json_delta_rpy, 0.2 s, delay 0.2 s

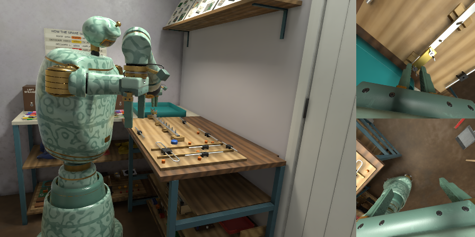R 411 -390 271, 0 0 -100, 0 -100 0, 110. L 235 660 120, 1 0 -100, -50 -86 -1, 20. Base. Camera 615 -1061 440, -11 97 -23, 99 13 6

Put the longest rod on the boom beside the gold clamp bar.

{"left": {"position": {"x": 41.6, "y": -13.9, "z": 2.5}, "rotation": {"roll": 0.0, "pitch": 0.1, "yaw": -6.6}}}
